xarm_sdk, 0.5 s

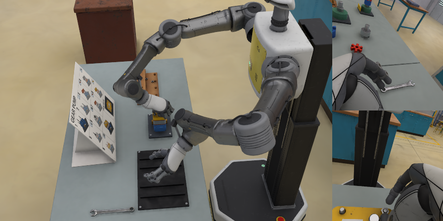R 530 41 117, -15 -31 -94, -93 37 2, 8, tips 17 33 122, 18 68 124, 7 47 80, -11 43 71. L 597 383 157, 76 -27 -59, -18 -96 21, 68, tips 12 -9 134, 26 -93 135, 7 -93 135, -11 -44 71. Base. Camera 555 1336 1279, -2 -75 -66, -100 6 -3
right.set_servo_cartesian([529.5, 41.1, 117.1, 178.7, -20.2, -111.0])
right.set_gripper_position(66)
right.move_thumb(16.9, 33.3, 121.9)
right.move_index(18.2, 68.5, 124.2)
right.move_middle(7.1, 46.7, 79.9)
right.move_ring(-10.7, 43.4, 71.2)
left.set_servo_cartesian([596.5, 382.8, 157.1, 160.6, -51.5, 4.6])
left.set_gripper_position(555)
left.move_thumb(11.7, -8.7, 133.9)
left.move_index(25.8, -92.5, 135.5)
left.move_middle(7.3, -92.6, 135.1)
left.move_ring(-10.7, -43.6, 71.2)
base.move(0.0, 0.0, 0.0)

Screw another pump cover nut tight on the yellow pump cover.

right.set_servo_cartesian([528.2, 41.2, 116.2, 178.9, -20.0, -55.3])
right.set_gripper_position(51)
right.move_thumb(17.0, 33.8, 122.8)
right.move_index(18.4, 66.4, 123.8)
right.move_middle(6.6, 46.6, 80.2)
right.move_ring(-10.7, 43.4, 72.0)
left.set_servo_cartesian([596.4, 383.4, 156.9, 160.6, -51.6, 4.6])
left.set_gripper_position(557)
left.move_thumb(11.5, -8.2, 133.8)
left.move_index(25.7, -92.6, 135.5)
left.move_middle(7.2, -93.4, 135.1)
left.move_ring(-10.8, -43.2, 70.6)
base.move(0.0, 0.1, 0.0)
